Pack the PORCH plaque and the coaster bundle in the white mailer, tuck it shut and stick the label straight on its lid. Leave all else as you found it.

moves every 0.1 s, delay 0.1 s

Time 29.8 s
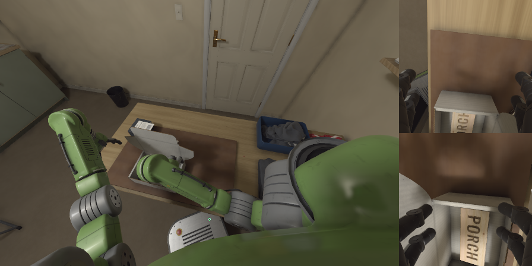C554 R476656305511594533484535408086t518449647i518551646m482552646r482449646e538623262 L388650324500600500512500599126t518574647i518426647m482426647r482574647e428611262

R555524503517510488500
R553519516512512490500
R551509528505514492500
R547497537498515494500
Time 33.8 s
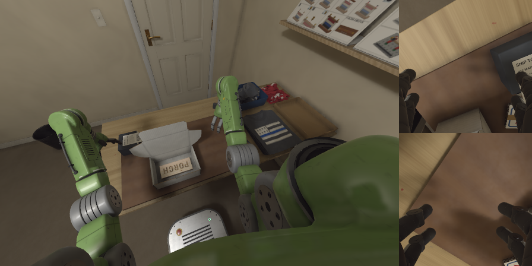C554 R529648375500600500452500412086t518449647i518551646m482552646r482449646e538610303 L388650324500600500512500599126t518574647i518426647m482426647r482574647e428611262

B498569432
B498568434
B498566435
B499563437
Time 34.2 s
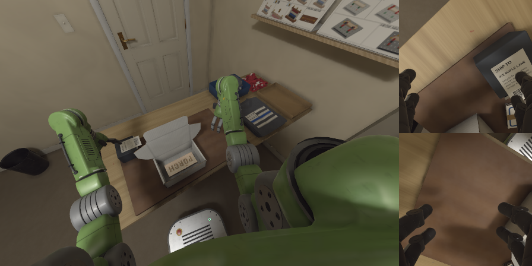C554 R529648375500600500452500412086t518449647i518551646m482552646r482449646e538610302 L388650324500600500512500599126t518574647i518426647m482426647r482574647e428611262

B499561440
B498558443
B498555445
B498551449
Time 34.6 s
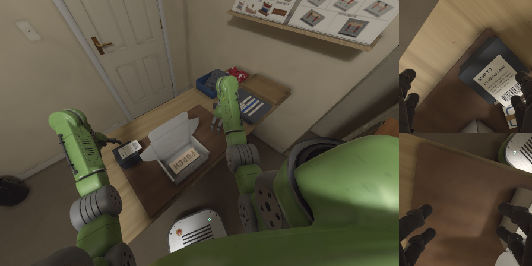C554 R529648375500600500452500412086t518449647i518551646m482552646r482449646e539610302 L388650324500600500512500599126t518574647i518426647m482426647r482574647e428611262

B498548454
B497543458
B498538463
B498532468
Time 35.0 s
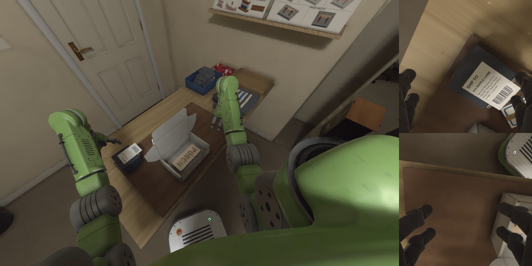C554 R529648375500600500452500412086t518449647i518551646m482552646r482449646e539610302 L388650324500600500512500599126t518574647i518426647m482426647r482574647e428611262

B499527473
B499522478
B499517484
B499510489
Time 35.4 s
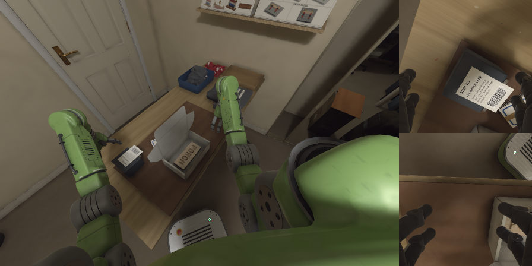C554 R529648375500600500452500412086t518449647i518551646m482552646r482449646e539610302 L388650324500600500512500599126t518574647i518426647m482426647r482574647e428611262

B499504495
hold
hold
hold
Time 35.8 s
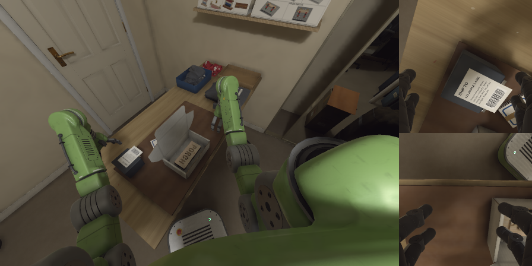C554 R529648375500600500452500412086t518449647i518551646m482552646r482449646e539610302 L388650324500600500512500599126t518574647i518426647m482426647r482574647e429611262

hold
hold
hold
hold
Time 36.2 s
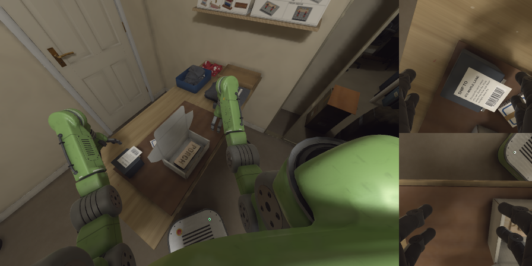C554 R529648375500600500452500412086t518449647i518551646m482552646r482449646e538610302 L388650323500600500512500599126t518574647i518426647m482426647r482574647e428611261

hold
R517500505500495500500e506494506 L511502508500495500500t500499500i500501500m500501500r500499500
R533500512500489500500e512489509 L522506519499490500500
R537500514500488500500e508493507 L533510529499486500500e509497516
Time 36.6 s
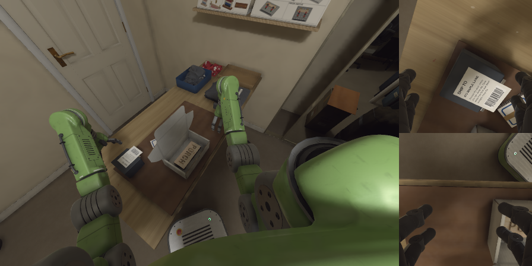C554 R531649376500600500454500411086t518449647i518551646m482552646r482449646e540609303 L390650325500600500510500600126t518574647i518426647m482426647r482574647e429612262

R532501511500490500500e511493509 L540513534500483500500
R520499506500494500500e507496507 L543514536500481500500e507504512
L543516536500480500500
L542518535500480500500
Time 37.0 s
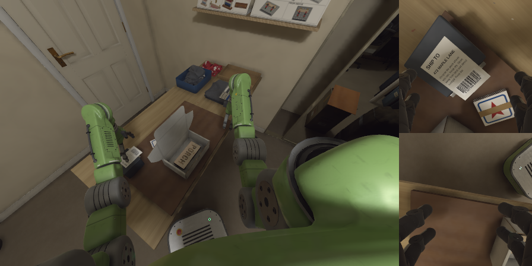C554 R544649381500600499468499405086t518449647i518551646m482552646r482449646e544605306 L405656339500600498485502599126t518573647i518427647m482427647r482573647e433612270

L540523533501481500500
L538528530502483500500
L535530526503485500500
L527526519503488500500
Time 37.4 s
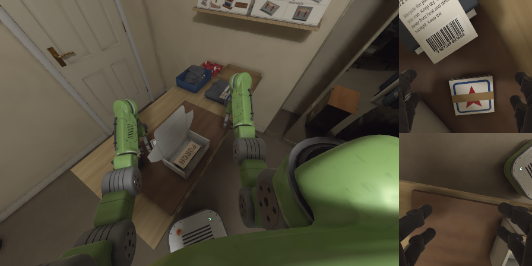C554 R544648381500600500468500405086t518449647i518551646m482552646r482449646e544605306 L422666354500600498459502591126t518573647i518427647m482427647r482573647e439614281

L517519512502492500500
L508510505
L502503500501499500500
hold
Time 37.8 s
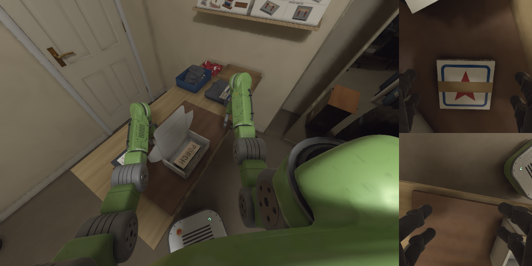C554 R544648381500600500468500405086t518449647i518551646m482552646r482449646e544605306 L430674360500600499448501585126t518573647i518427647m482427647r482573647e442616284

hold
hold
hold
L499499499
R499499498 L498499498
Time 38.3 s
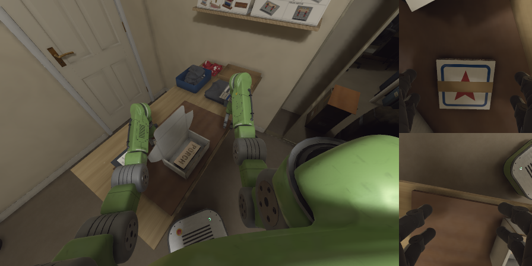C554 R544648381500600500468500405086t518449647i518551646m482552646r482449646e544605306 L431674360500600500447500585126t518573647i518427647m482427647r482573647e442616284

hold
hold
R499499499
L500499499
L499504499t500494500i500506500m500506500r500494500
